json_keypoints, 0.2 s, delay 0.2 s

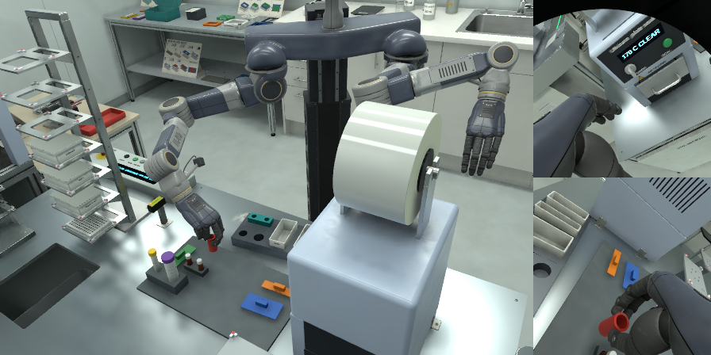R 475 -397 121, 0 1 -100, 62 79 1, 16, tips 15 30 124, 24 61 126, 6 61 125, -10 42 56, -22 42 51. L 462 269 305, 0 0 -100, -87 50 0, 96, tips 15 12 123, 21 -106 124, 4 -106 125, -13 -107 122, -28 -104 102. Base. Camera 1340 -207 898, -82 -2 -57, 3 100 -8
{"right": {"points": [475.1, -398.2, 241.2, 464.4, -411.6, 121.1, 486.6, -383.2, 121.3], "thumb": [14.7, 30.1, 124.1], "index": [23.8, 60.9, 125.7], "middle": [6.0, 61.5, 125.4], "ring": [-10.3, 42.2, 56.3], "little": [-21.8, 41.7, 50.9]}, "left": {"points": [462.0, 269.3, 425.0, 411.5, 298.3, 305.2, 512.0, 240.4, 304.9], "thumb": [15.1, 12.0, 123.1], "index": [21.1, -105.7, 124.2], "middle": [4.0, -106.2, 125.3], "ring": [-12.5, -106.9, 121.5], "little": [-28.1, -104.4, 102.2]}, "base": [0.0, 0.0, 0.000]}

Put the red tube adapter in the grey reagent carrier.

{"right": {"points": [400.6, -346.6, 241.3, 394.8, -353.3, 121.1, 403.6, -334.4, 121.5], "thumb": [16.7, 45.8, 119.1], "index": [22.7, 52.9, 122.7], "middle": [6.2, 54.4, 122.2], "ring": [-10.6, 42.4, 56.3], "little": [-21.4, 41.5, 51.2]}, "left": {"points": [462.3, 269.3, 424.8, 411.7, 298.3, 305.0, 512.2, 240.4, 304.7]}, "base": [0.0, 0.1, 0.000]}
